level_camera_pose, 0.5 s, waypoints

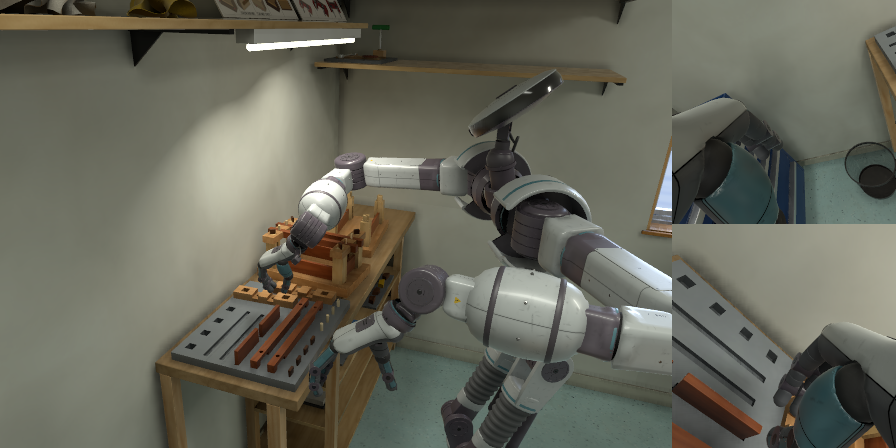R -166 775 1408, 7 98 19, -94 0 33, 22, tips 21 36 153, 30 79 154, 6 79 154. L 52 654 810, 0 100 0, 100 0 2, 119, tips 22 14 152, 30 -130 154, 6 -130 154. Base. Camera 920, 1 37 93, 100 -2 0
R459694602507598519406500533022t500500500i500500500m500500500 L513664452500600500600500502119t500500500i500500500m500500500 B500500500

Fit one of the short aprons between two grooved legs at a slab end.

R453704590507598520406500533022t500499500m499500500 L513663453500600500600500502119
